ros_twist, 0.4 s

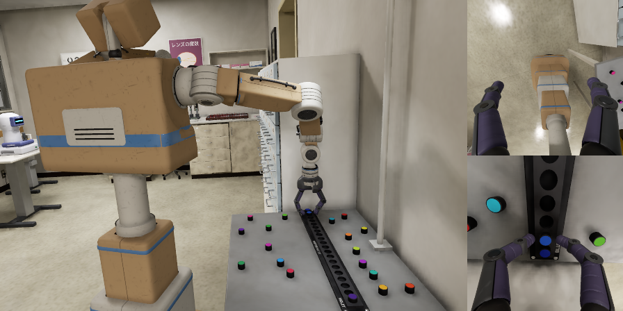R 336 -534 31, 8 2 -100, -26 97 0, 32, tips 0 -24 146, 0 24 146. L 407 48 330, 0 0 -100, 0 -100 0, 126, tips 0 75 146, 0 -74 147. Base. Camera -816 -608 523, 93 29 -22, 29 -96 -6

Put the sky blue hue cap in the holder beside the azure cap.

right_twist: {linear: {x: -0.052, y: 0.012, z: 0.062}, angular: {x: 0.00, y: 0.03, z: 0.00}}
right_gripper: {position: 0.033}
right_thumb: {thumb_x: 0.000, thumb_y: 0.000, thumb_z: 0.000}
right_index: {index_x: 0.000, index_y: 0.000, index_z: 0.000}
left_twist: {linear: {x: 0.000, y: 0.000, z: 0.000}, angular: {x: 0.00, y: 0.00, z: 0.00}}
left_gripper: {position: 0.126}
left_thumb: {thumb_x: 0.000, thumb_y: 0.000, thumb_z: 0.000}
left_index: {index_x: 0.000, index_y: 0.000, index_z: 0.000}
cmd_vel: {linear: {x: 0.000, y: 0.000}, angular: {z: 0.000}}
